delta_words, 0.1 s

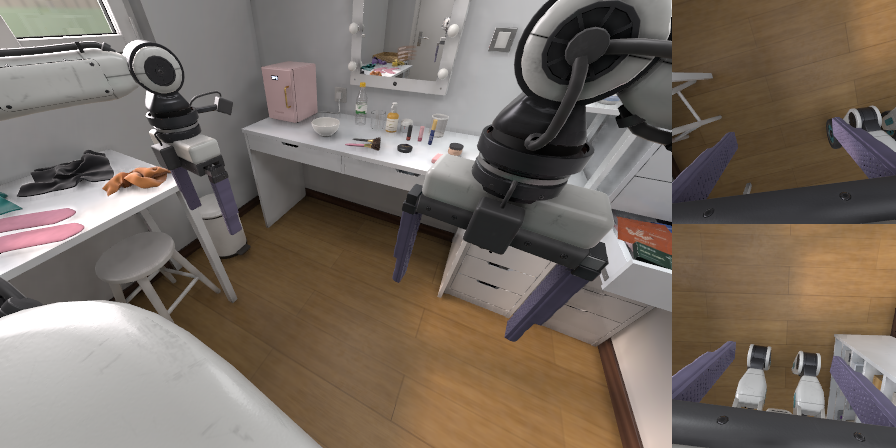R 146 270 181, 0 100 0, 82 0 -58, 128. L -254 316 407, 0 100 0, 82 0 -58, 128. Base. Head 35 40. Camera 450, 0 64 76, 100 0 0

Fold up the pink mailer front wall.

R right 1 L right 0 B500500456
